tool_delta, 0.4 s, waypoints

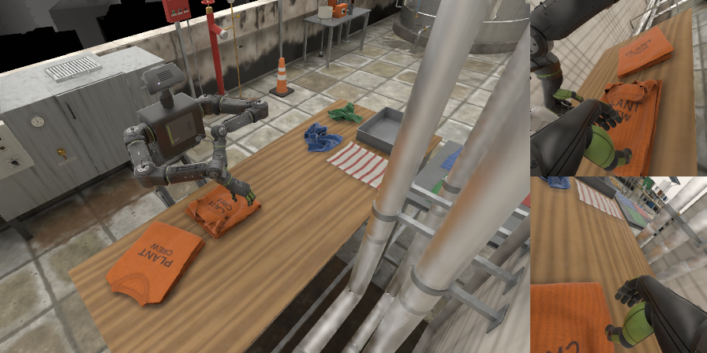R -141 995 907, -5 100 -2, 100 5 -1, 47, tips 15 16 124, 21 78 125, 4 78 125, -13 79 122, -28 80 109. L -273 1000 1078, -1 100 -4, 1 4 100, 47, tips 15 -16 124, 21 -78 125, 4 -78 125, -13 -78 122, -28 -81 109. Base. Camera 1113, -3 68 73, 100 4 0

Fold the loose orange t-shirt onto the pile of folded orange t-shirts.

R566560529503498457502t500500500i500501500m500501500r500501500l500501500 L452548527503502553502t500501500i500499500m500499500r500499500l500499500 B500500500
